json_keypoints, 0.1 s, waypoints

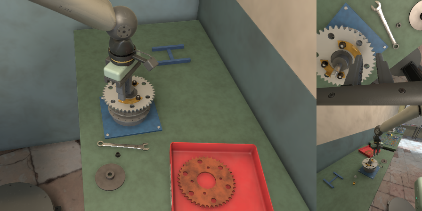R 555 -53 175, 0 0 -100, -64 -77 0, 21. Camera 487 -669 777, 18 66 -73, 97 -22 4
{"arm": {"points": [554.6, -53.5, 295.3, 568.3, -37.5, 175.4, 541.8, -69.4, 175.3]}}

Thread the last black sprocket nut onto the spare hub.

{"arm": {"points": [518.2, -138.7, 190.9, 514.9, -118.6, 70.8, 521.5, -159.5, 70.9]}}
